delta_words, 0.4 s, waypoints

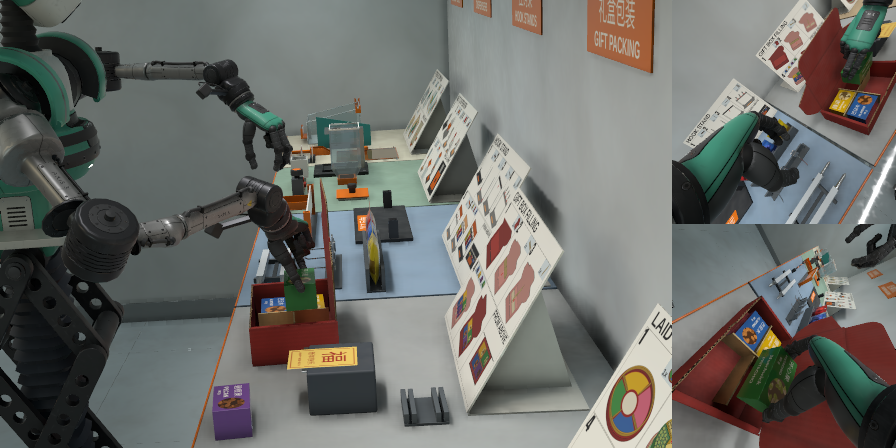R -104 555 1667, 36 93 2, -5 0 100, 89, tips 15 -5 125, 24 100 126, 7 97 125, -10 42 56, -22 41 51. L -177 404 2002, -1 100 -1, -90 0 43, 45, tips 15 -17 125, 24 -77 126, 7 -77 126, -10 -41 66, -21 -39 59. Base. Camera 697, -2 26 96, 100 6 0

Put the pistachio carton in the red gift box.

R right 4 down 9 away 4 ccw 1 close 15t500512502i500497501m500491500r500500500l500500500 L right 0 close 1t500500500r500500500l500500500 B500500500
